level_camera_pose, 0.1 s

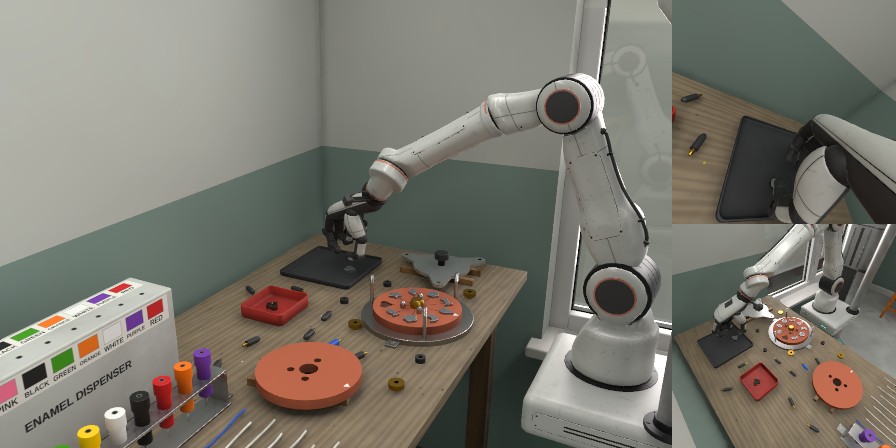R 13 604 1489, -4 100 3, -61 -5 79, 15, tips 25 41 155, 24 92 157, 9 62 105, -14 57 94, -30 55 85. Base. Camera 648, 0 33 95, 100 1 0
R503651622496600503439495579015t500500500i500500500m500500500r500500500l500500500 B500500500

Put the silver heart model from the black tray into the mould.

R503651622497600505455495589014
